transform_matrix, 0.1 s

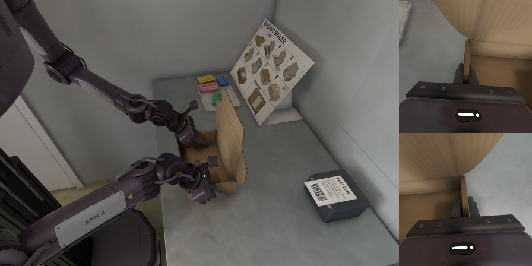R 539 -109 827, 66 1 -75, 0 -100 -1, 14. L 531 110 826, 67 0 -75, 0 -100 0, 9. Base. Camera 417 -467 1456, 12 70 -71, 98 -19 -2
right matrix: 0.748 0.003 0.664 0.539 -0.002 -1.000 0.006 -0.109 0.664 -0.006 -0.748 0.827; gripper: 0.014
left matrix: 0.747 0.003 0.665 0.531 0.003 -1.000 0.001 0.110 0.665 0.001 -0.747 0.826; gripper: 0.009
base: 0.000 0.000 0.000

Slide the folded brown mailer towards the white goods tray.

right matrix: 0.740 0.003 0.672 0.539 0.002 -1.000 0.002 -0.108 0.672 -0.001 -0.740 0.814; gripper: 0.026
left matrix: 0.746 0.002 0.666 0.530 0.004 -1.000 -0.001 0.109 0.666 0.003 -0.746 0.813; gripper: 0.026
